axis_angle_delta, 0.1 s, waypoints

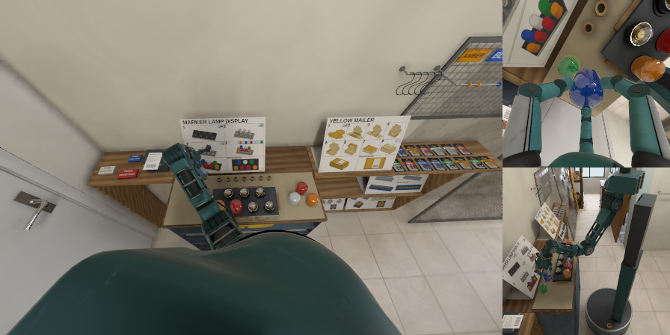R 353 430 157, 0 1 -100, -82 -57 -1, 48, tips 0 -32 151, 28 16 152, -28 16 152. Base. Head 25 55. Camera 95 31 801, 51 25 -82, 43 -90 0

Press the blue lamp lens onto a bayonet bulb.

position: 1.0 -5.2 0.1; rotation: -0.19 0.08 -0.98 3.1; gripper: 3.3; thumb: 0.0 3.0 -1.5; index: -3.7 -2.1 -2.4; middle: 3.9 -2.2 -2.6
base: 0.0 0.0 0.0
head: -0.1 0.0
